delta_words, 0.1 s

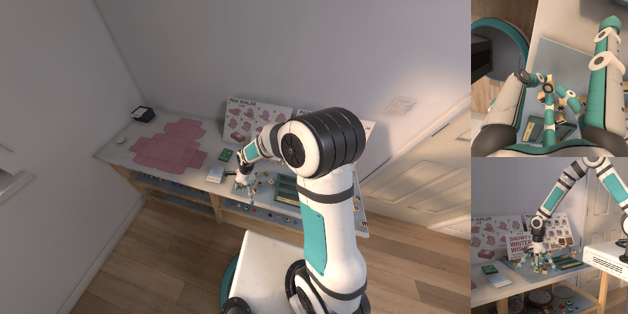R 48 764 410, 0 100 0, 79 0 61, 24, tips 0 -20 147, 104 -34 137, 11 14 146, -13 18 147, -101 -33 139. Base. Camera 827, 0 78 62, 100 0 0

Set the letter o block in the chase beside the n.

R right 42 up 14 away 7 tipnear 1 ccw 7 close 15t500505498i501500499m498499499r503495498l498500498
